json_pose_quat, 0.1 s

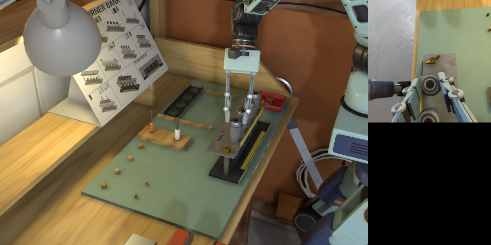R 357 142 181, -12 44 -89, 97 25 0, 32. Base. Camera 55 1199 835, 34 -78 -53, -91 -41 2
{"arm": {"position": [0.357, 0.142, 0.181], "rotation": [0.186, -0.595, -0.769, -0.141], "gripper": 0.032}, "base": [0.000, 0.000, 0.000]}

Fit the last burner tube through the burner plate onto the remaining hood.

{"arm": {"gripper": 0.047}}
